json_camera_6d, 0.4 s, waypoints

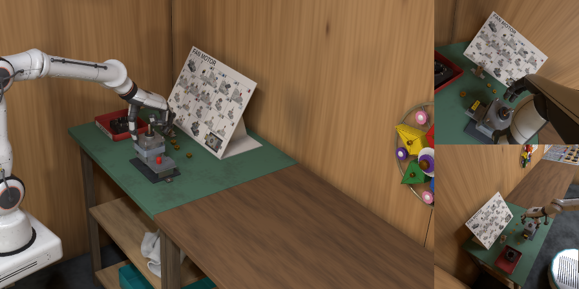R -229 -43 2273, 1 87 50, 82 -29 49, 89, tips 21 11 177, 33 121 178, 9 121 178, -14 58 90, -31 56 82. Camera 1217, 2 -87 -49
{"arm": {"position": [-0.229, -0.043, 2.273], "rotation": [-0.567, -0.410, 0.715, 0.824, -0.289, 0.488], "gripper": 0.089, "thumb": [0.021, 0.011, 0.177], "index": [0.033, 0.121, 0.178], "middle": [0.009, 0.121, 0.178], "ring": [-0.014, 0.058, 0.090], "little": [-0.031, 0.056, 0.082]}}

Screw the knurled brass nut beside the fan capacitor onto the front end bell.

{"arm": {"position": [-0.229, -0.067, 2.259], "rotation": [-0.567, -0.410, 0.715, 0.824, -0.289, 0.488], "gripper": 0.063, "thumb": [0.021, 0.025, 0.177], "index": [0.033, 0.107, 0.178], "middle": [0.009, 0.107, 0.178], "ring": [-0.014, 0.057, 0.094], "little": [-0.030, 0.056, 0.083]}}
